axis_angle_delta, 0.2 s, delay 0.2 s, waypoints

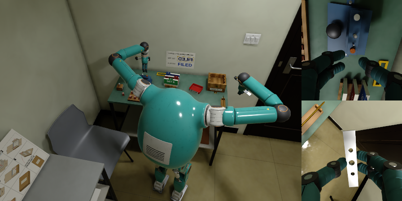R 501 -322 225, 55 -11 -83, 74 -40 55, 13, tips 0 -16 145, 12 14 147, -12 15 147. L 466 483 162, 6 4 -100, 93 36 7, 22, tips 0 20 146, 12 -19 146, -12 -19 146. Base. Camera -775 -342 1257, 60 38 -70, 50 -86 -4

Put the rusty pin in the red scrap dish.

right position: 0.0 0.0 0.0; gripper: 0.0; thumb: 0.0 0.9 -0.4; index: 0.0 -0.8 -0.3; middle: 0.0 -0.7 -0.2
left position: 0.1 0.2 -1.4; rotation: -0.14 0.13 0.98 13.0; gripper: 2.2; thumb: 0.0 0.0 0.0; index: 0.0 0.0 0.0; middle: 0.0 0.0 0.0
base: 0.0 0.0 0.0
